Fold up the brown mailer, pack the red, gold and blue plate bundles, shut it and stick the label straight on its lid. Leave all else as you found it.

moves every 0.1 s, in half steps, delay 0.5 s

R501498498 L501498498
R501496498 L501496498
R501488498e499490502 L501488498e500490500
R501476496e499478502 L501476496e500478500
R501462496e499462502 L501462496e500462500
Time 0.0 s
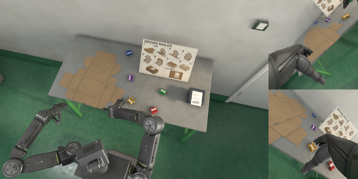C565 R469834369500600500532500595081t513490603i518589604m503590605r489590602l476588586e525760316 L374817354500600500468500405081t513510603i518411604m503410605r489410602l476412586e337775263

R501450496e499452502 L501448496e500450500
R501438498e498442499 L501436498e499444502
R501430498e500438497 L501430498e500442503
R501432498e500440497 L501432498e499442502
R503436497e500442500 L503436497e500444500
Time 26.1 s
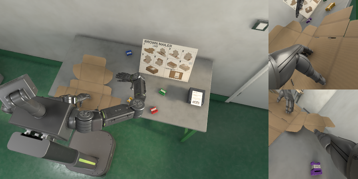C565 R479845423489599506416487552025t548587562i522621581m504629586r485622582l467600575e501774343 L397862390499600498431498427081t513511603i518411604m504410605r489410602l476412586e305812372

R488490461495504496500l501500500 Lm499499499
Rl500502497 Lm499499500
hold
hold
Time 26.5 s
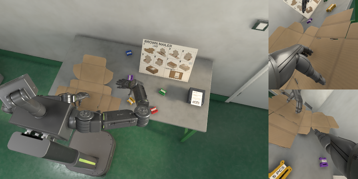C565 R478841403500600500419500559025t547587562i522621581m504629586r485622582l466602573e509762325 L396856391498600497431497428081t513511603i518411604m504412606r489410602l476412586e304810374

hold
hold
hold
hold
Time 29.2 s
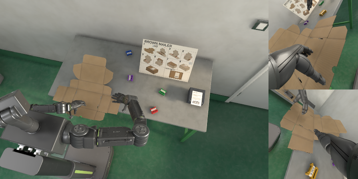C565 R472840377503600497421504561025t547587562i522621581m504629586r485622582l467601574e505760302 L390855372497600496431496428081t513511603i518411604m503410605r489410602l476412586e299809356

R387536417505516491500 L499504561501544496500
R388540419508516496500 L500504562501544496500
R391544418512516502500 L500504562502544494500
R393548420512516507500 L500504562502546494500
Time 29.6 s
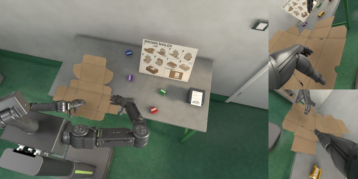C565 R465843370507600496424508565025t547587562i522621581m503629586r485622582l467601574e505760300 L391855376497600497423496436081t513511603i518411604m503410605r489410602l476412586e298807360

R395552419515516513500 L499502564502546494500
R397556421517516517500 L500502562501544496500
R403562420521516522500 L500504562501544496500
R405566420522514526500 L503506559503542497500
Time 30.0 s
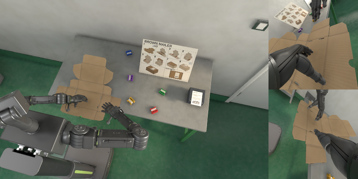C565 R450849359511599498430510570025t547587562i522621581m503629586r485622582l467601574e504763298 L391856385499600498411498454081t513511603i518411604m503410605r489410602l476412586e296801366

R407568418524512530500 L502514548504532495500e529466540
R410566421524512530500 L501524534503522497500
R434548438518508522500 L499532517
R461534460 L498534509
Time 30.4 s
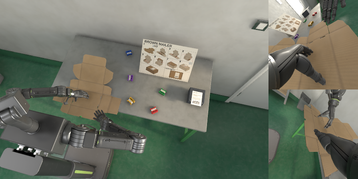C565 R434857347505600505436500577025t547587562i522621581m503629586r485622582l467601574e501773294 L391857395501600499402500478081t513511603i518411604m503410605r489410602l476412586e297794375

R468544482e464538484 L497526503
R463566495 L500516500500502500500
R458574507 L498512499
R459564521 Lt499499500
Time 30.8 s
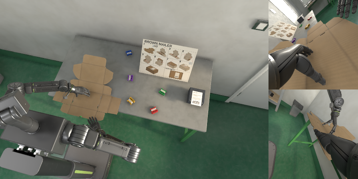C565 R418869334489598519444478580025t547587562i522621581m504629586r485622582l467601574e490789279 L391860403502600500400502496081t513511603i518411604m503410605r489410602l476412586e302788383

R460542545
R462516565 Lt498498501
R473476558498500499500 Lm500500501
R484438536496500499500 Lt498497501
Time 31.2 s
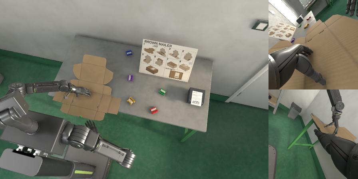C565 R412878332487597520445476580025t547587562i522621581m504629586r485622582l467601574e483796276 L392863403503600500400503497081t514512603i518411604m504410605r489410602l476412586e303789383

R495412519491500495500
R503402515486500491500 Lt498497501
R505398525482502488500e549462566 Lt498497501m500500502
R508402535476502485500 Lt498496501
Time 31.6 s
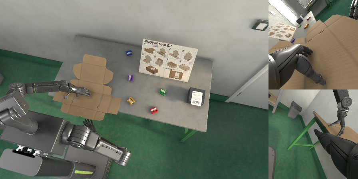C565 R406883339487597521445476580025t547587562i522621581m504629586r485622582l467601574e478802280 L391863403504600500400504497081t514512603i518411604m504410605r489410602l476412586e303789383

R507410542476504485500r500503497l499502497
R509422546476504485500r500503497l499503496
R509438546480504486500r500503497l498505494 Lt498496501
R507452545483504489500l498505493
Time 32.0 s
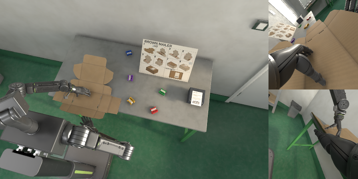C565 R406870343490598516445481581025t547587562i522621581m504629586r485620584l467601574e483799287 L392862403503600500400503497081t513512603i518411604m503410605r489410602l476412586e303789383

R506468534r498501498l498505493
R506482515r498500499l498504494
R516494477506504502500r498501498l498503494 Lm502502500
R527498445515508507500r498503496l498503494
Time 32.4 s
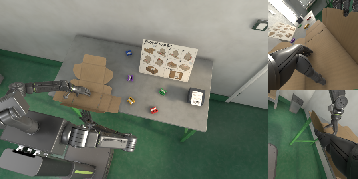C565 R407856350499600502447498584025t547587562i522621581m504629586r486621583l468600576e488795301 L392862404503600500400503497081t513511603i518411604m502409606r489410602l476412586e303788383

R534490437520514511500r498503496l498502495 Lm502503500
R535480451520518511500l500502497 Lt497497500
R538472485519522508500r497502497l500501498 Lm503503501
R543468517519526508500r500499501l500501499
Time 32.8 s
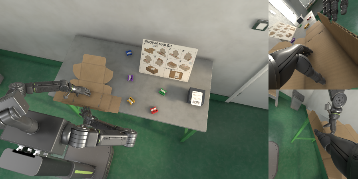C565 R408852353502600497447503585025t547587562i522621581m504629586r486621583l467602574e488794306 L391862404504600500400504497081t513510603i518411604m502409606r489410602l476412586e303789383

R549466548521530507500r501499502l500501499 Lt497496501m503504501
R555466568521532507500r501499502 Lt497495501
R561466581521534507500r501499502l500501498 Lm502504502
R559466579521534507500e509486508 Lt497494501m502504502
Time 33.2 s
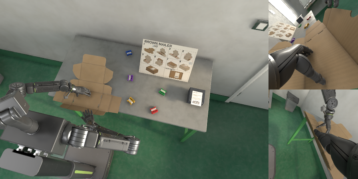C565 R414850345496600508455491589025t547587562i522621581m504629586r484623579l466603572e493788292 L392863404503600500400503497081t513511603i518411604m502409605r489410602l476412586e304789383

R543474558516526506500 Lt497493501
R523484535l500501499
Rl500501499 Lm501505502
Lt496496500
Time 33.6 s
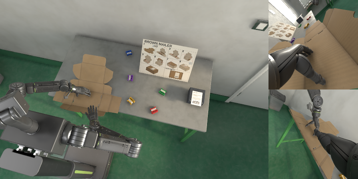C565 R422845354495598520471480594025t547587562i522621581m504629586r485622581l466604571e495784290 L392862404503600500400503497081t513511603i518411604m504409604r489410602l476412586e304789383

Rl500501498 Lm501506502
R500500500
Lm501506501
Rl500501499 Lm501507501
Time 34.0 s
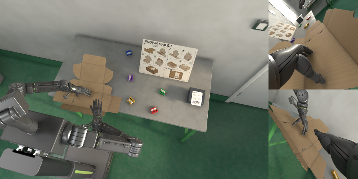C565 R428841362495596527482473595025t547587562i522621581m504629586r485622582l466604571e496783291 L391862404503600500400503497081t513509603i518411604m504409605r489410602l476412586e303788383

R500502500
Lt497495501
R500502500l499501498 Lm500507501
hold
hold
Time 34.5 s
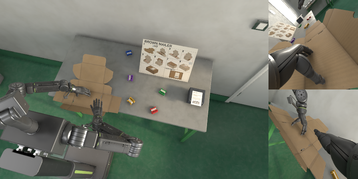C565 R428841362495596527483472595025t547587562i522621581m504629586r485622582l467603572e496783291 L392862404503600500400503497081t513510603i518411604m504409605r489410602l476412586e303789383

Rt502498501i500499500l500502498
Rt516484510i499493508m500495505r500498502 Lm501507502
Rt518460526i497483516m500482514r501491508l502499502
Rt501435538i496475519m500473517r503484513l504495507
Rt464422535i497476515m500468514r504476516l507489512
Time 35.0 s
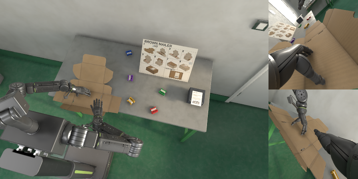C565 R428842362495596527483472595025t547587562i522621581m504629586r485622582l466603572e496783291 L392862403503600500400503497081t512511602i518411604m503410605r489410602l476412586e304789383

Rt451437520i498483509m500477507l508488511
Rt463461504r502485507
Rt483482497i500497501r500491503l503494504
Rt491493498l501496503
